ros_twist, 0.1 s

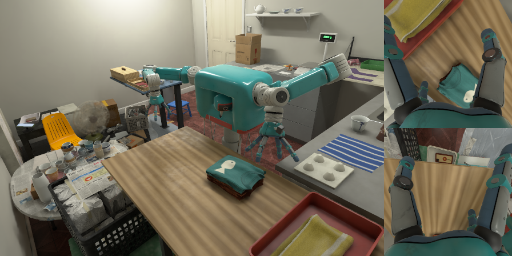R 352 -270 157, -1 -1 -100, -77 64 0, 126, tips 0 -73 123, 93 0 111, 0 73 123, -96 0 108. L 368 528 245, 36 22 -91, 93 2 37, 126, tips 0 73 123, 96 0 108, 0 -72 123, -96 0 109. Base. Camera 1005 943 760, -53 -71 -46, -78 62 -7

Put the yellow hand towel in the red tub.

right_twist: {linear: {x: 0.000, y: 0.000, z: 0.000}, angular: {x: 0.00, y: 0.00, z: 0.00}}
right_gripper: {position: 0.126}
right_thumb: {thumb_x: 0.000, thumb_y: 0.000, thumb_z: 0.000}
right_index: {index_x: 0.000, index_y: 0.000, index_z: 0.000}
right_middle: {middle_x: 0.000, middle_y: 0.000, middle_z: 0.000}
right_ring: {ring_x: 0.000, ring_y: 0.000, ring_z: 0.000}
left_twist: {linear: {x: -0.014, y: -0.132, z: 0.008}, angular: {x: 0.08, y: 0.09, z: -0.19}}
left_gripper: {position: 0.126}
left_thumb: {thumb_x: 0.000, thumb_y: 0.000, thumb_z: 0.000}
left_index: {index_x: 0.000, index_y: 0.000, index_z: 0.000}
left_middle: {middle_x: 0.000, middle_y: 0.000, middle_z: 0.000}
left_ring: {ring_x: 0.000, ring_y: 0.000, ring_z: 0.000}
cmd_vel: {linear: {x: 0.000, y: 0.000}, angular: {z: 0.00}}
